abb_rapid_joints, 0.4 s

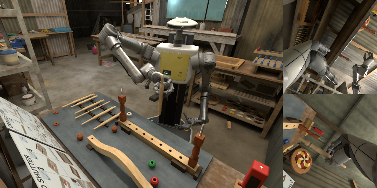R joints 112 50 -119 116 -31 -47 59, 667 40 1059, 99 11 -4, -11 99 0, 13, tips 16 35 134, 26 64 136, 7 65 135, -11 47 60. L joints -40 10 -5 101 142 -62 18, 260 138 634, 32 -56 77, -84 22 50, 104, tips 9 10 133, 25 -112 135, 6 -113 135, -11 -113 131. Torso joints 572. Base. Camera 1268 165 1395, -82 -30 -49, -36 93 2
T_ROB_R: MoveAbsJ [112.0,49.9,-119.0,115.6,-30.9,-46.5,58.9], vmax, fine, tool0;
T_ROB_R: g_MoveTo 13.0;
T_ROB_R: Set_thumb [16.0,35.2,134.2];
T_ROB_R: Set_index [25.5,64.2,135.7];
T_ROB_R: Set_middle [6.8,64.7,135.4];
T_ROB_R: Set_ring [-10.8,46.9,60.4];
T_ROB_L: MoveAbsJ [-39.5,9.6,-5.1,100.6,142.5,-61.9,17.7], vmax, fine, tool0;
T_ROB_L: g_MoveTo 103.7;
T_ROB_L: Set_thumb [8.8,9.9,133.1];
T_ROB_L: Set_index [24.9,-112.5,134.8];
T_ROB_L: Set_middle [6.5,-112.6,135.3];
T_ROB_L: Set_ring [-11.4,-113.3,131.3];
Set_torso [571.7];
Set_base [0.0,0.0,0.0];

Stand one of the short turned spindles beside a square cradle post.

T_ROB_R: MoveAbsJ [105.5,36.2,-117.2,101.5,-33.6,-48.3,60.6], vmax, fine, tool0;
T_ROB_R: g_MoveTo 0.4;
T_ROB_R: Set_thumb [17.6,52.0,128.7];
T_ROB_R: Set_index [24.5,53.4,132.1];
T_ROB_R: Set_middle [6.7,58.5,132.3];
T_ROB_R: Set_ring [-10.8,47.0,60.4];
